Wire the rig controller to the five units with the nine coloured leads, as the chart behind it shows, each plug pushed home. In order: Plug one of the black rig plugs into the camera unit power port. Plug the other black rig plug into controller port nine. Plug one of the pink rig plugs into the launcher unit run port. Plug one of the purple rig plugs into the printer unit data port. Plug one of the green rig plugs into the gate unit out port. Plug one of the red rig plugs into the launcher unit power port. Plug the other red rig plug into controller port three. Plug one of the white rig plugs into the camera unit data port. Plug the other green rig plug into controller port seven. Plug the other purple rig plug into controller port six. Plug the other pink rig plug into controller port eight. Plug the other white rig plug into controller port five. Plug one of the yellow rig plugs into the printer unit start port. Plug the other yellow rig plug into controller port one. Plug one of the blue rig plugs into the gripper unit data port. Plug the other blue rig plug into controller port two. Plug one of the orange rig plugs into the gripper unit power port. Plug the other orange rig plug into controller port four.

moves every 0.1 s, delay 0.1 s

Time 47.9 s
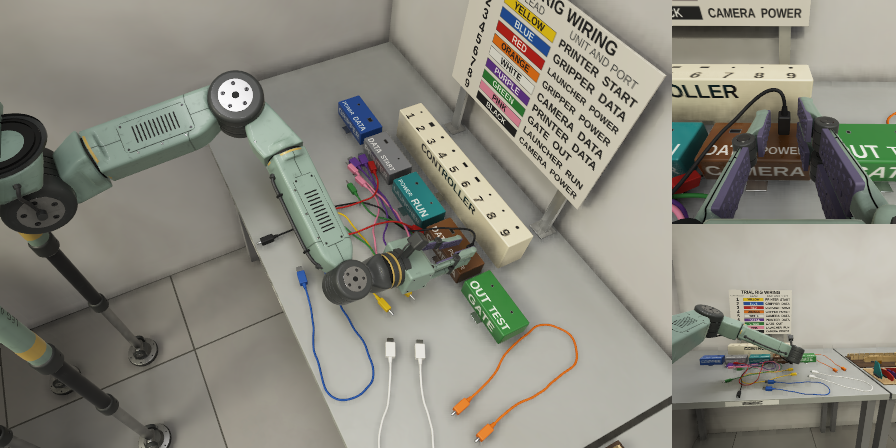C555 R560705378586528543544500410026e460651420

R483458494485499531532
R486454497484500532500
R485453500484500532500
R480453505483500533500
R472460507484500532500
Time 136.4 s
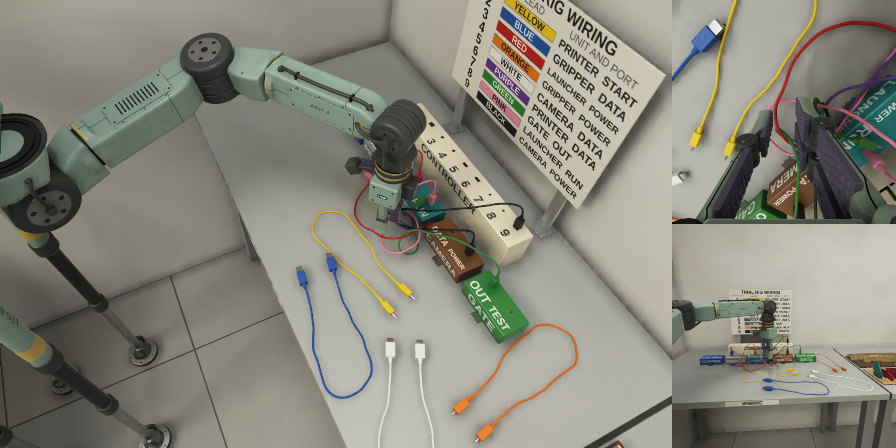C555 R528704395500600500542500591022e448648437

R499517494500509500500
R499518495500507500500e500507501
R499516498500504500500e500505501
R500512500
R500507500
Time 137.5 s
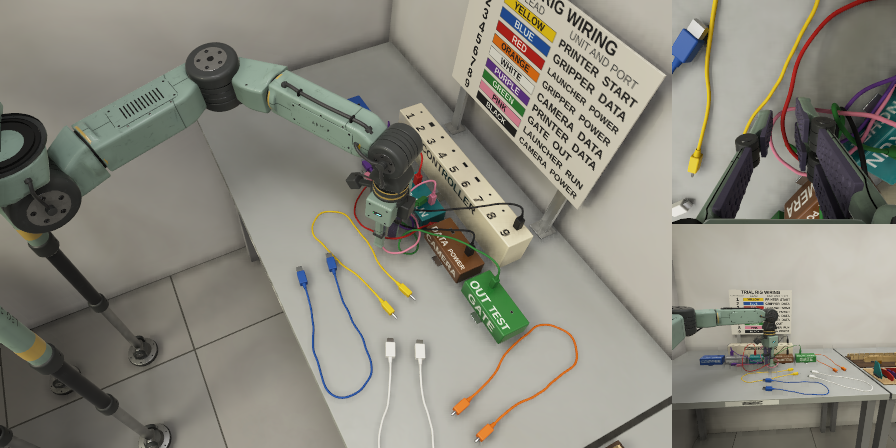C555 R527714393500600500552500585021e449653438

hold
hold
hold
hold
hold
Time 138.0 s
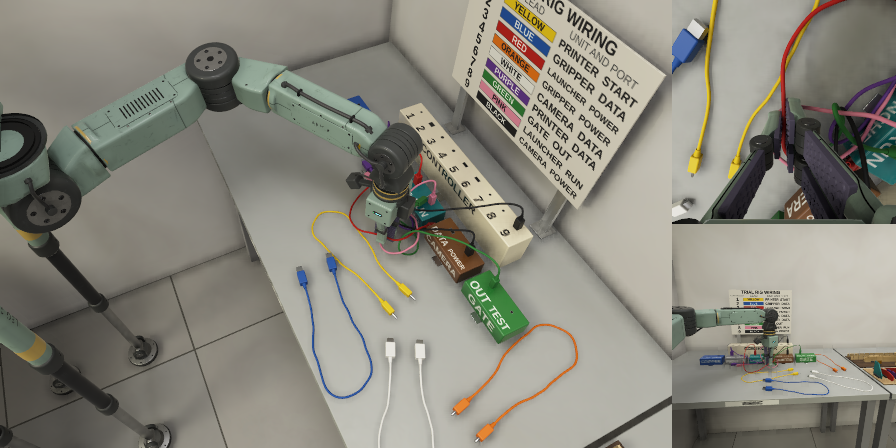C555 R527714393500600500552500585003e449653438

hold
hold
R497499493500494500500
R494497485500486500500
R490495477500479500500
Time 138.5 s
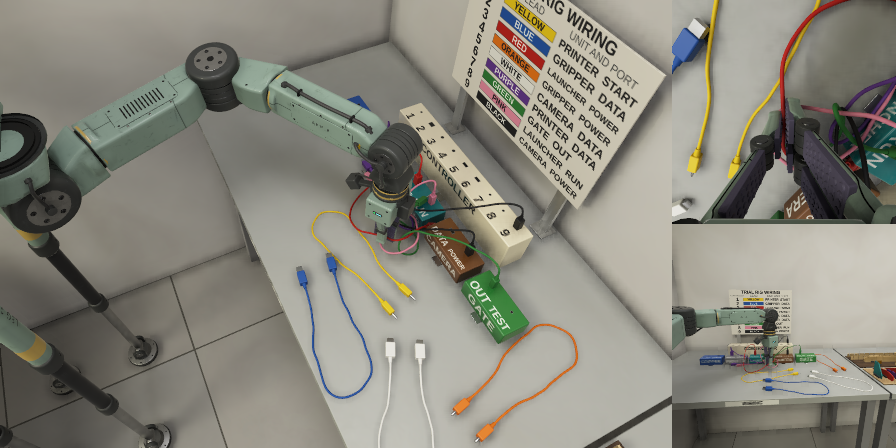C555 R527714392500600500549500587002e449652437

R487494472500473500500e502490495
R484494469500468500500
R481493468499465500500
R479494469499463500500e501491496
R477493470499462500500e501487495
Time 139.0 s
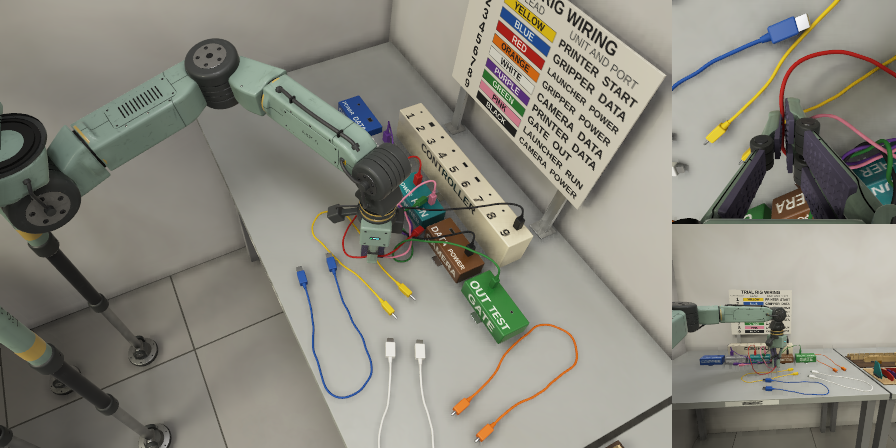C555 R520711378500600501503499600002e450649435

R475490474500463501500
R473485481500466501500
R474475501
R476466522499495500500
R477464537499504501500e468482528
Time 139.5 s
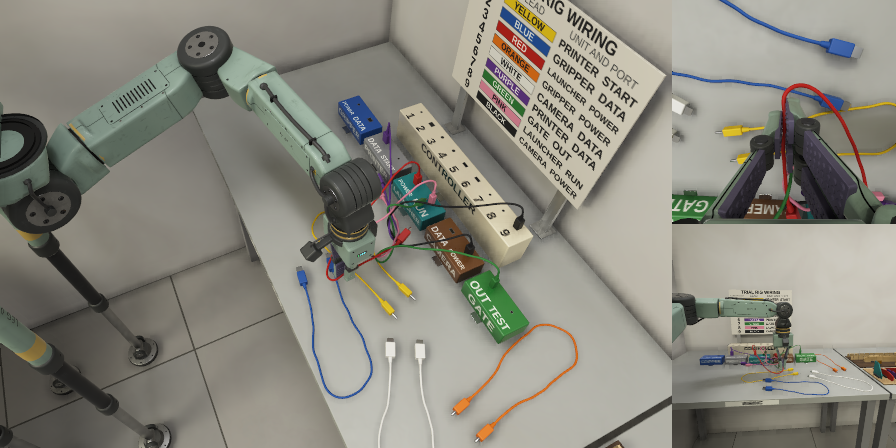C555 R507704368500600501449499586002e448642436

R479468544500507501500e465485529
R481477549500506501500e464490528
R482487553500505501500
R483496557
R485502557e462507526
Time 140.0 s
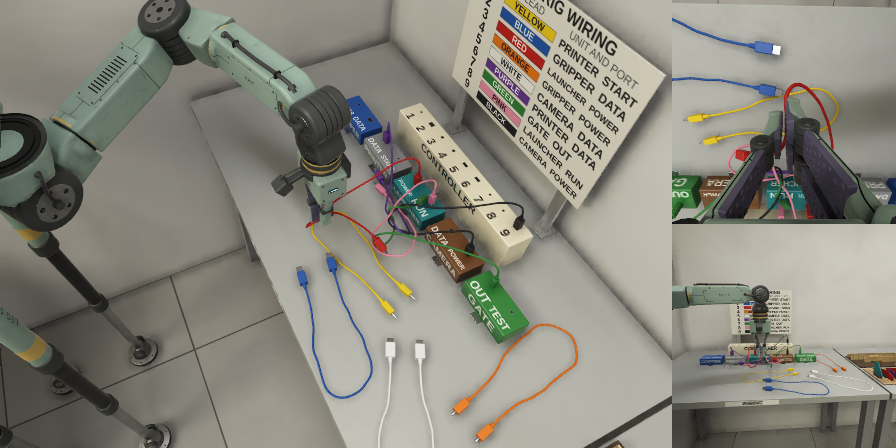C555 R497690390500600500456500590002e429636451

R485506557e461508524
R485507556e463507520
R485508555e463508518
R484510553e464510516
R481519540e467514514
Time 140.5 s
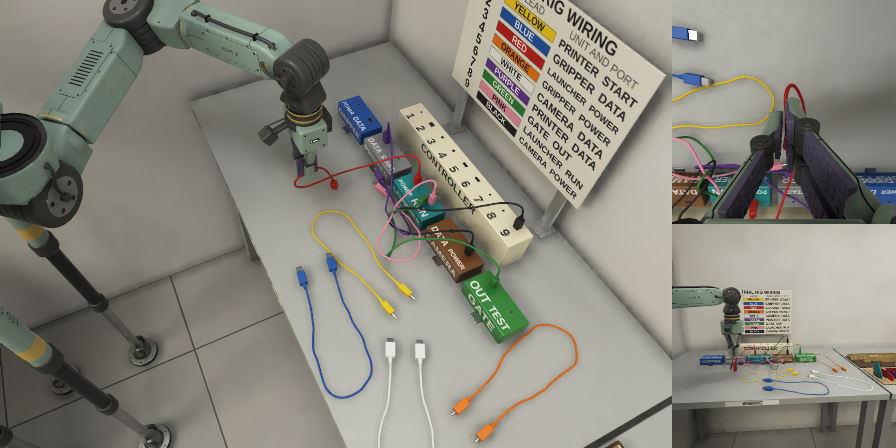C555 R489693419500600499457500590002e410640463

R477528526e469515512
R475536510e473516510
R476537499
R478537493
R479535492
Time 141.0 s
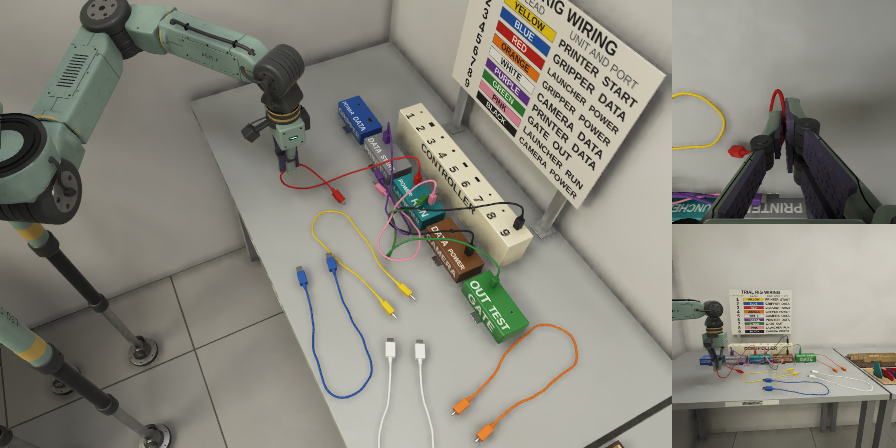C555 R477707431500600500457500590002e395648468

R482530493500500500500
R486523494500500500532
R493512496e495501501
Re499498500
R500500500
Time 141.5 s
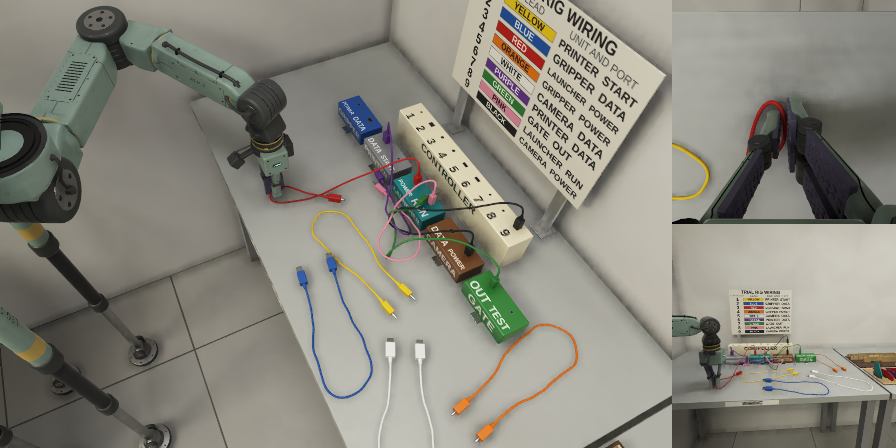C555 R469720427500600500457500590007e390655470

hold
hold
hold
hold
R500498500
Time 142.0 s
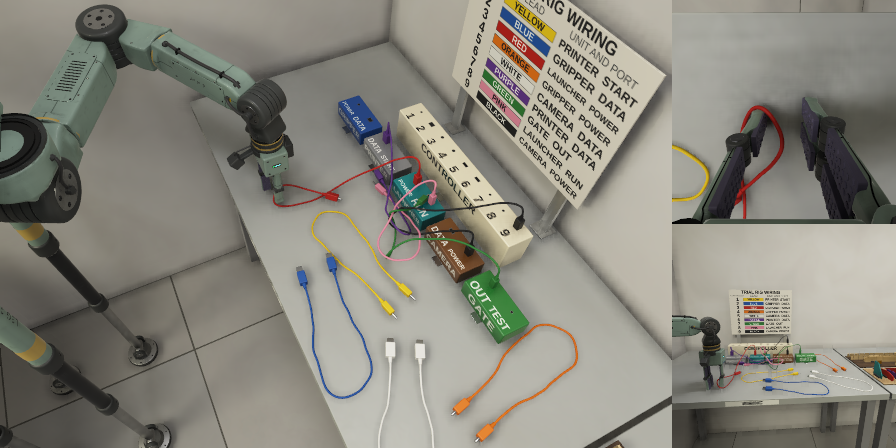C555 R469721427500600500457500590034e390654470

R500490500
R502481502
R514478507502500497500
R526480513503500495500
R536488516503500493500e515494497
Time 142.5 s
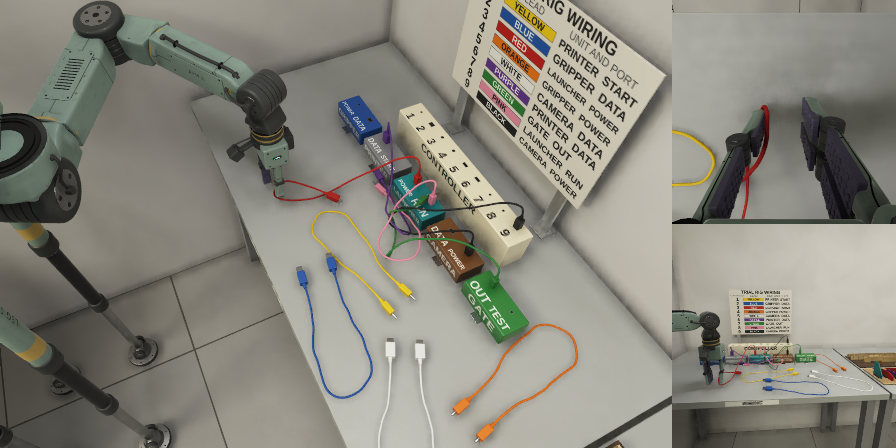C555 R471714429501600501457500590034e390652470

R540494519503500492500e516498497
R541497520504500492500e517500497
R540498519504500492500e516501497
R534498516504500493500
R526499513503500494500
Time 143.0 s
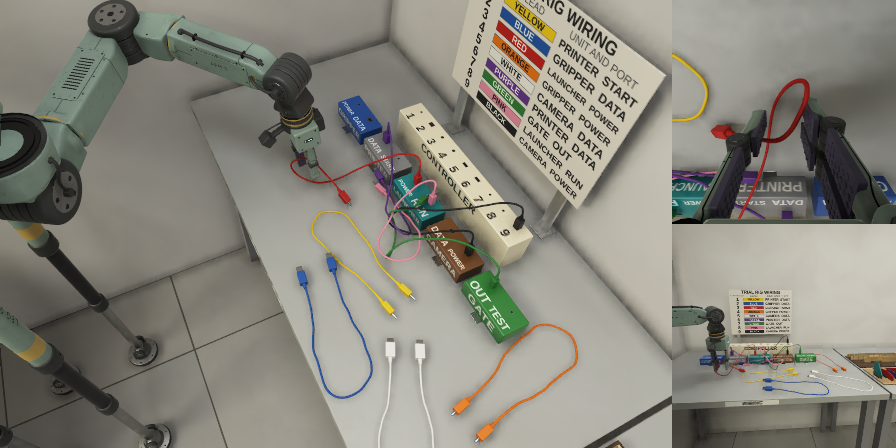C555 R491710438513599507457500590034e399651468

R514499507
hold
R501500500
hold
R500499500
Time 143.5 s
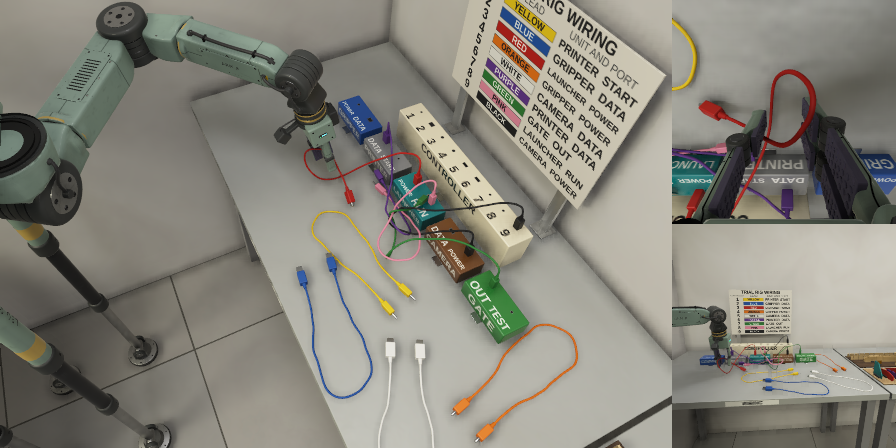C555 R498710441518598509457500590034e402651467

R500491500
R500481499500501500500
R502475497500509500500
R503474495500519500500e501491498
R505483493500529500500e501497499
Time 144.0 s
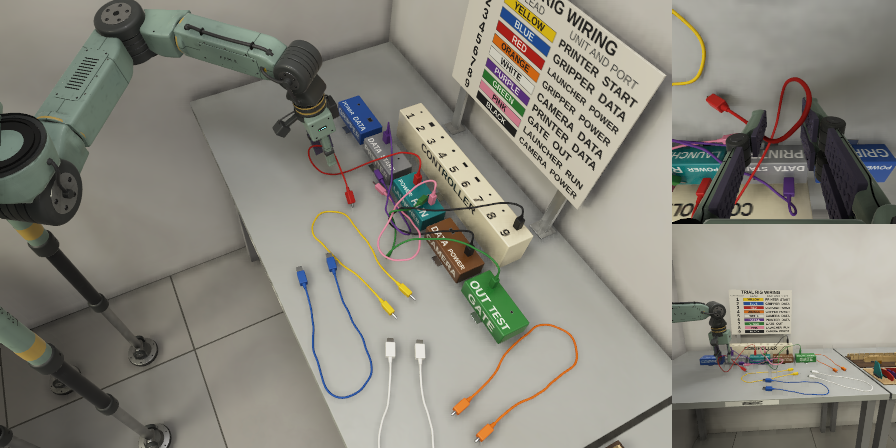C555 R498704441519598508461500592034e402649467

R507492491500535500500e503505500
R508498490500537500500e506510500
R508499490500539500500e509510499
R508499491500538500500e509511499
R508499490500538500500e514509497
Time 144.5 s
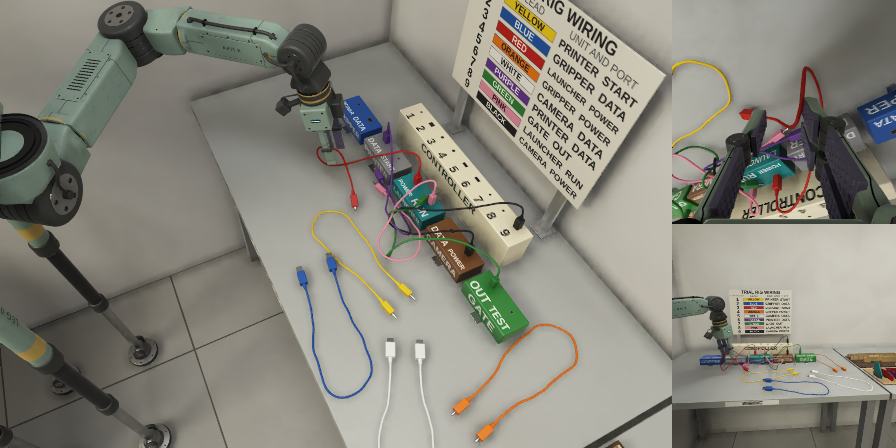C555 R502699436520598496520500598034e404651467

R509499490500538500500e515507496
R510498490500538500500
R510498489500538500500
R510501489500537500500
R509511490500535500500e520508492
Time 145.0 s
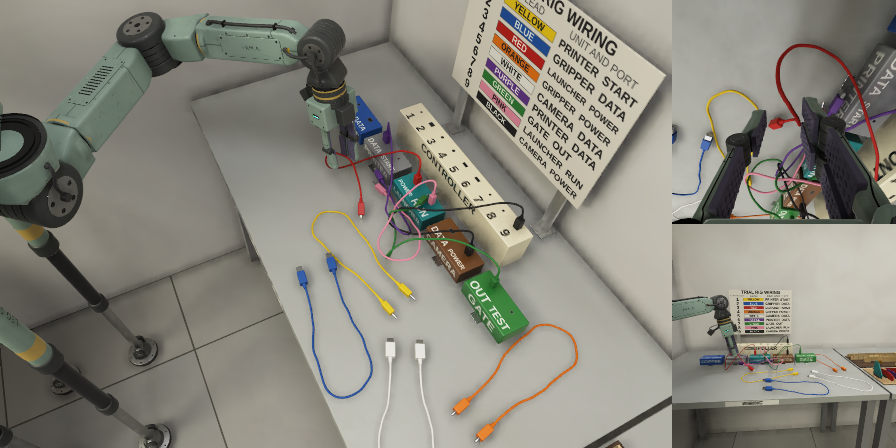C555 R506698431513598484577500564034e412655464

R508522491500531500500
R505528495500518500500
R502527497500508500500
R500516500
hold
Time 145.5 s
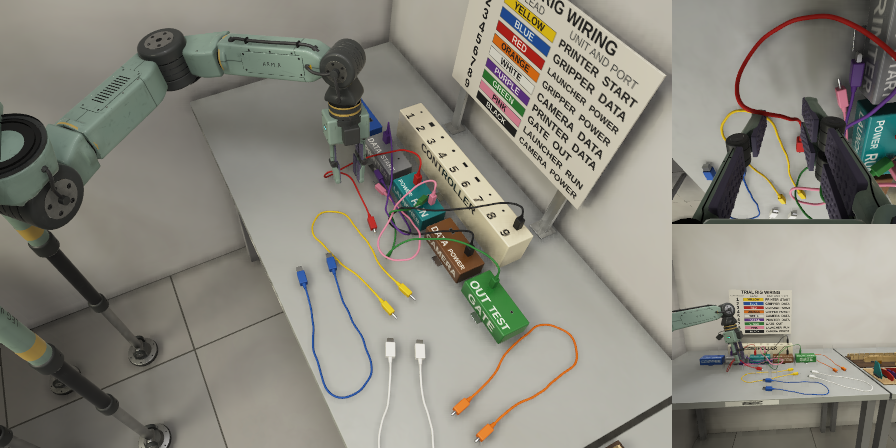C555 R509708428505598480596501527034e420662462

hold
R505500493500499499500
R510500485
R516500476500498500500e518494490
R519499472
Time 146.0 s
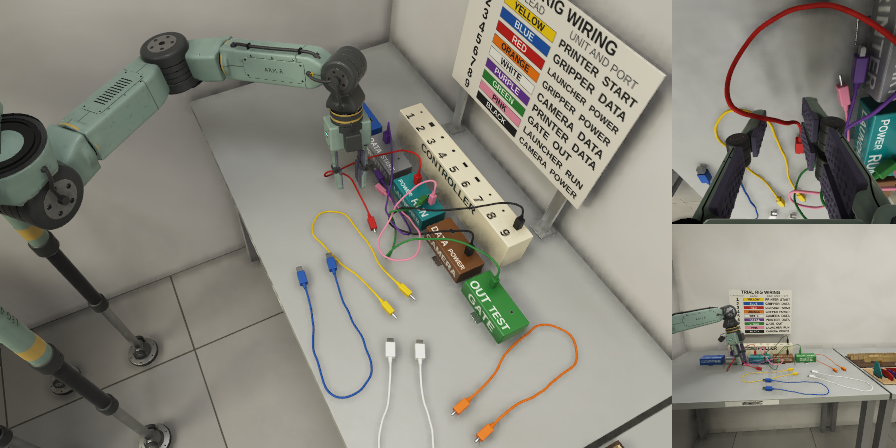C555 R511709425506598480596500527034e421663461

R517499474501498500500
R513498480
R507499489
hold
hold
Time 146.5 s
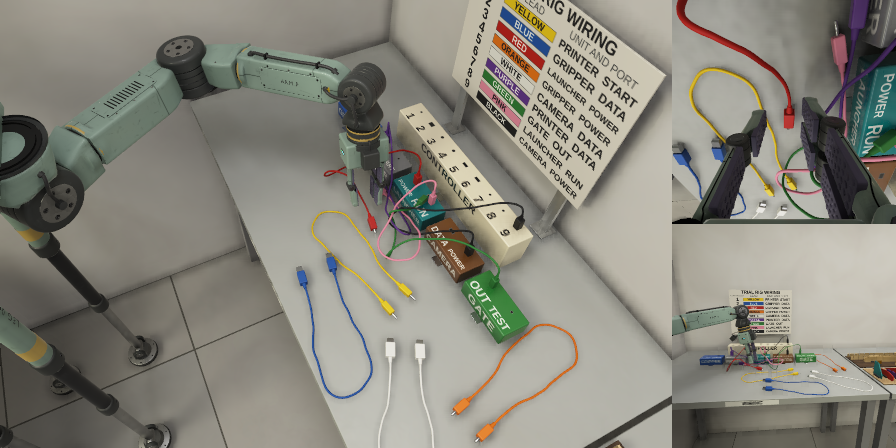C555 R519709414506598481595500530034e430661455

hold
R505508495
R509517490
R509525489500501500500
R505527494e506512496
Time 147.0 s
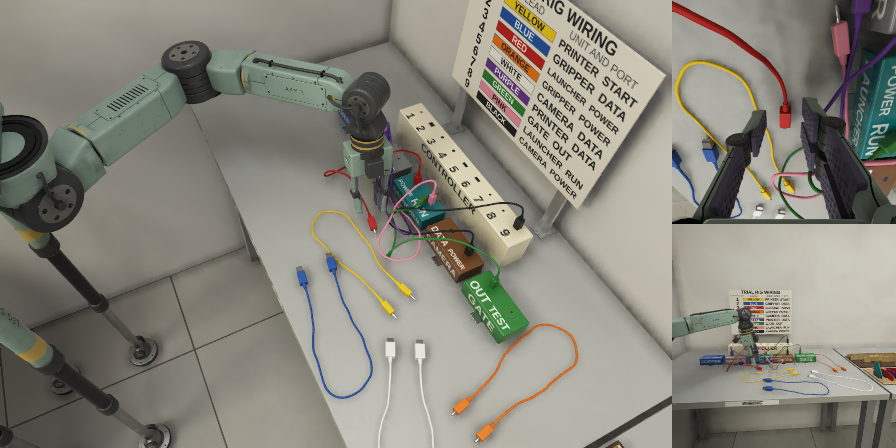C555 R521713411506598481596500530034e432663454

R502522497e501508499
R501514499
R500507500
hold
hold
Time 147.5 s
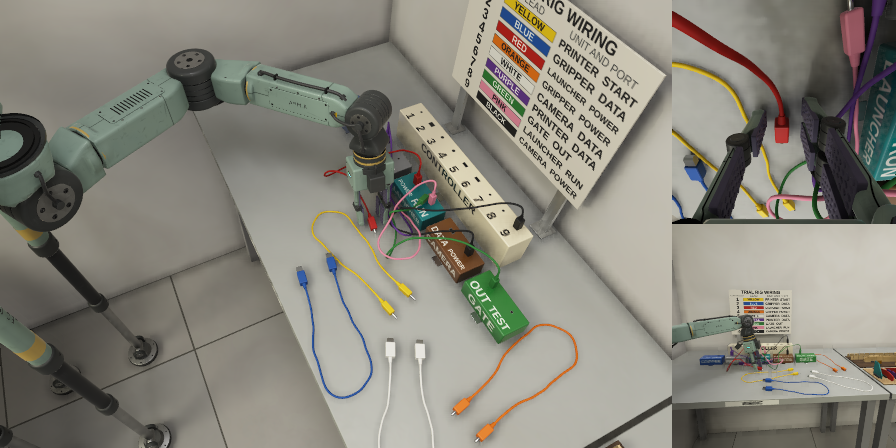C555 R522721410507598481596499529034e433667453

R500503500499500501466
hold
hold
R498504500500500501500
hold
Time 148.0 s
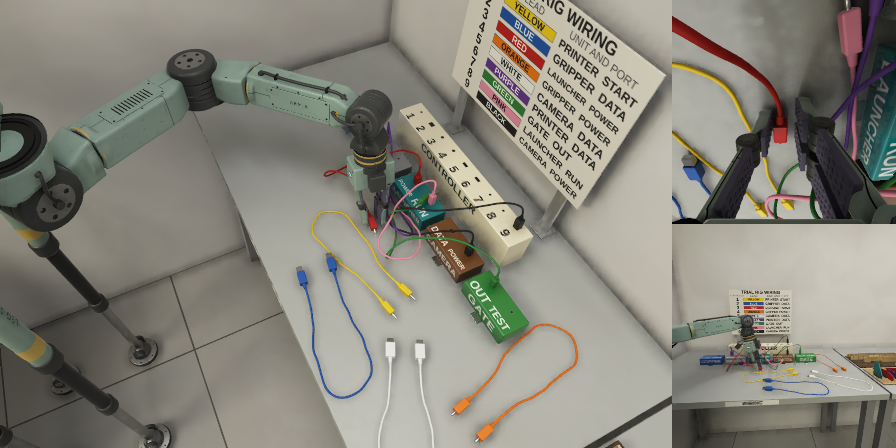C555 R522721410507598480596499529017e433667453

hold
hold
hold
R498501500
R498491500
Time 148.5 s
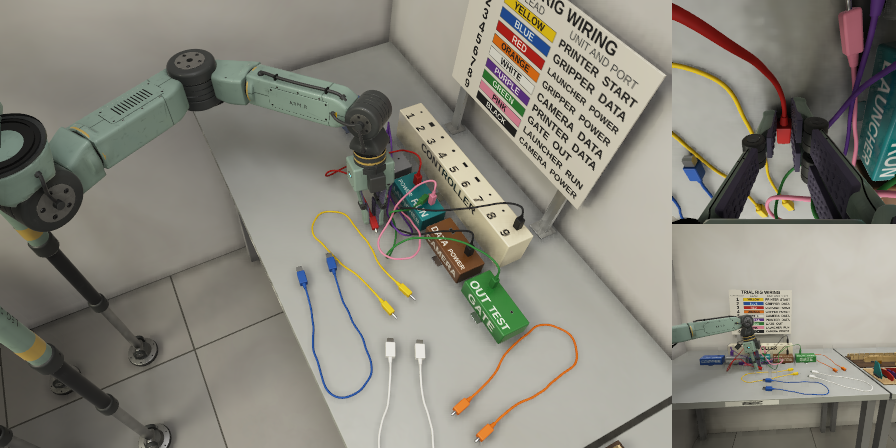C555 R522721410507598480596499529013e433667453

R499479500
R500469500
R500470500
R500481500e501487499
R500493500
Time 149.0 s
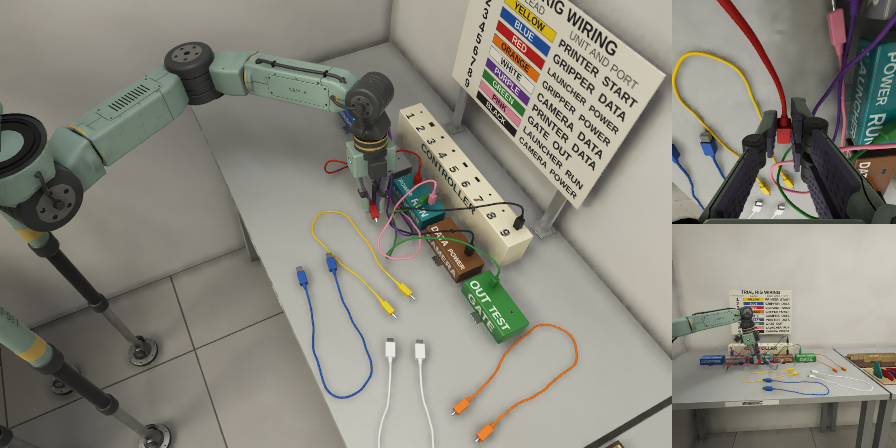C555 R522709410506598480596500529013e434663453

hold
hold
R503486503502504500500
R507470507505509501500
R511452511508515502500e519467481
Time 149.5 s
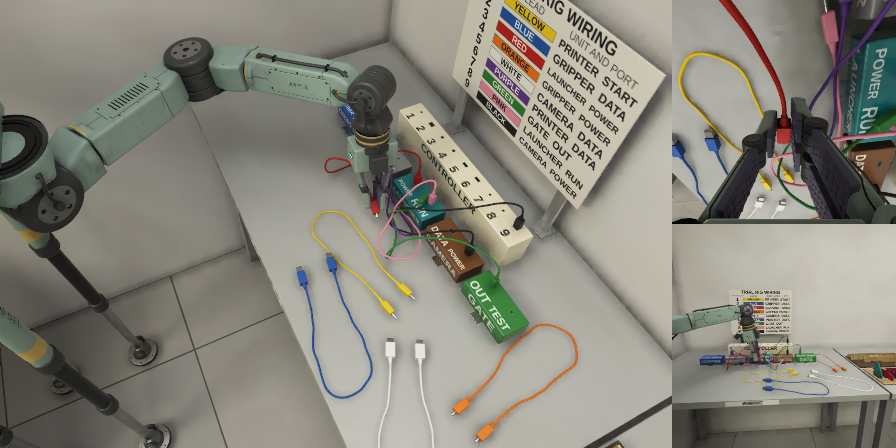C555 R523705411506598482597499526013e434660452

R513443514510518502500e520460476
R516438518513521501500e520456471
R520443522516522499500e521460467
R527459531521523498500e518468467
R531478538525524496500e513478474
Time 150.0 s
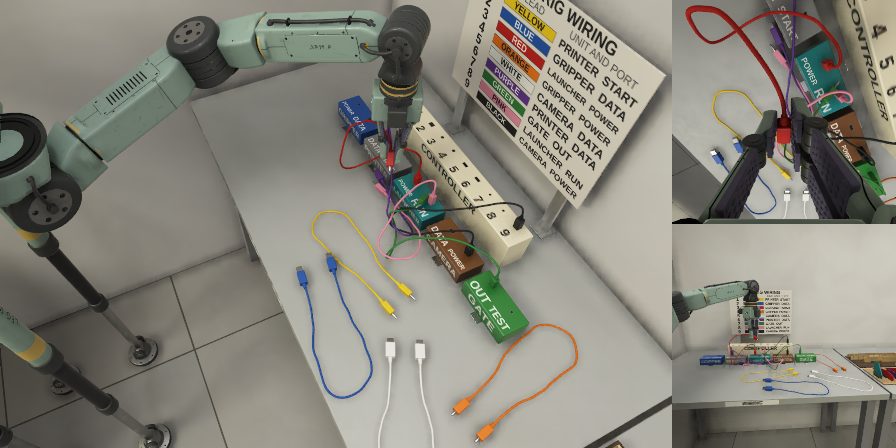C555 R531678420501600502600499492013e444641440

R529492537528525493500
R523499530527526490500
R517502522526528488500
R513503518523529486500
R510503515520528484500e465497534
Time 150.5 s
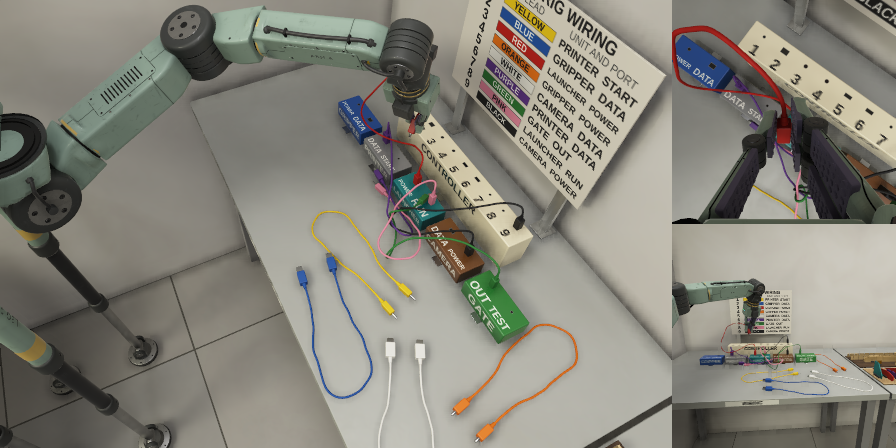C555 R543674435525588541585500448013e444634437

R508504516519528483500e459499536
R508507516518529481500
R509512516515527480500
R511527515512521480500
R514540512510515482500
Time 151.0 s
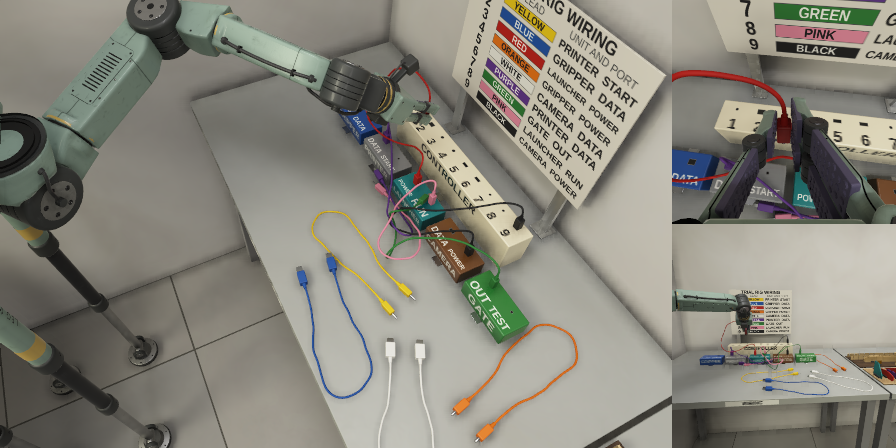C555 R548678444569559542552500415013e425636454

R521540511507508487500
R527529513503503492500
R527515512
R521507510
R512502506
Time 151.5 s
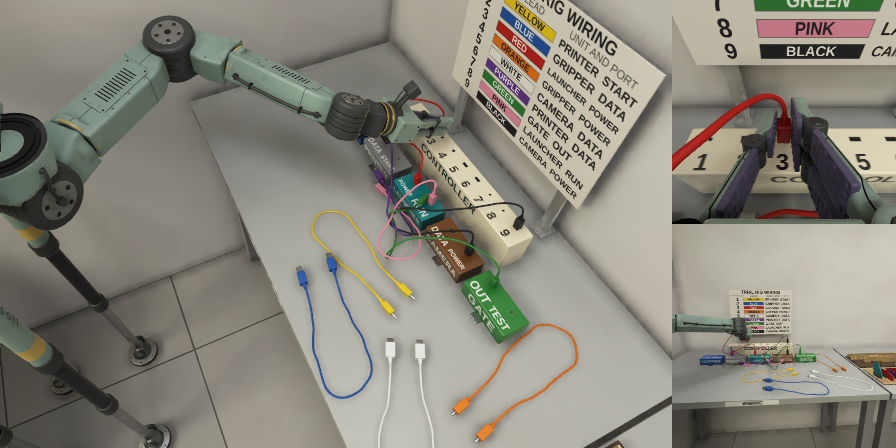C555 R559691450581543539543500410013e425653458

hold
hold
hold
R499505500
R499509500
R499511500
